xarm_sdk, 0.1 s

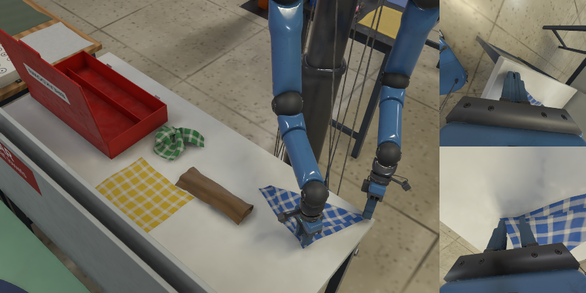R 543 -121 27, 0 0 -100, -92 -40 0, 29. L 448 109 25, 45 -18 -88, 82 -32 48, 2. Base. Camera 1374 -416 1305, -69 1 -72, -1 100 3
right.set_servo_cartesian([543.2, -121.3, 27.1, -179.8, 0.1, -66.4])
right.set_gripper_position(259)
left.set_servo_cartesian([447.7, 108.5, 25.2, 151.3, 0.0, 68.5])
left.set_gripper_position(20)
base.move(0.0, 0.0, 0.0)

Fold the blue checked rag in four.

right.set_servo_cartesian([542.5, -119.5, 22.7, -179.8, 0.1, -63.4])
left.set_servo_cartesian([447.8, 108.4, 25.4, 151.3, 0.0, 68.6])
left.set_gripper_position(0)
base.move(-0.1, -0.1, 0.0)
